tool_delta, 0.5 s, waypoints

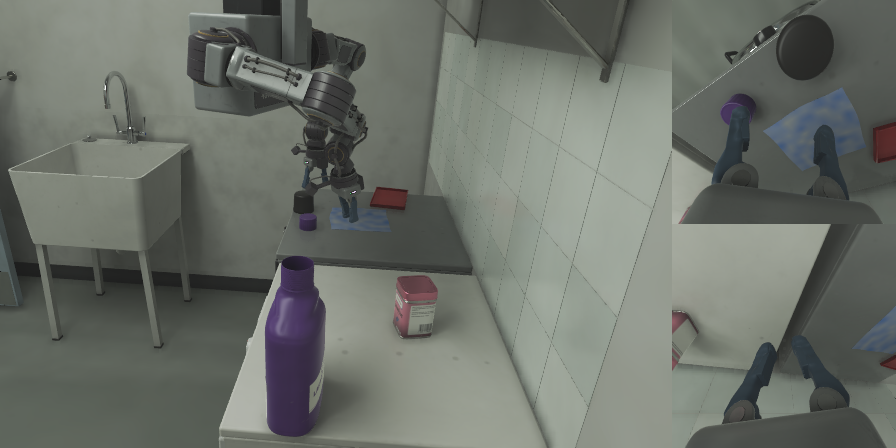R 56 460 1137, 20 97 12, -48 0 88, 18. L -47 515 1544, 0 100 0, 76 0 65, 72. Base. Camera 639, 2 39 92, 100 -4 0

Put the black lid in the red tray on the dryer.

R500499500500500500500 L499500500 B444546555
